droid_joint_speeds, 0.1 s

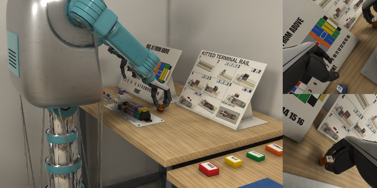R joints 52 -2 -85 65 12 -78 93, 488 31 858, 0 0 -100, 96 -27 0, 12, tips 8 34 123, 23 61 126, 3 61 125. L joints 16 43 -18 107 41 -65 8, 468 296 947, -1 0 -100, -95 30 1, 22, tips 15 -21 125, 16 -72 125, 6 -44 74. Torso joints 419. Base. Camera -446 -1428 1402, 48 84 -27, 87 -50 0

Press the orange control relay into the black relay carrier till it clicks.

[-0.03, -0.01, -0.01, -0.06, -0.02, 0.05, 0.01, 0.99, 0.000, 0.000, 0.000, 0.000, 0.000, 0.000, 0.000, 0.000, 0.000, 0.00, 0.00, 0.00, 0.00, 0.00, 0.00, 0.00, 0.77, 0.000, 0.000, 0.000, 0.000, 0.000, 0.000, 0.000, 0.000, 0.000, 0.000, 0.000, 0.000, 0.00]
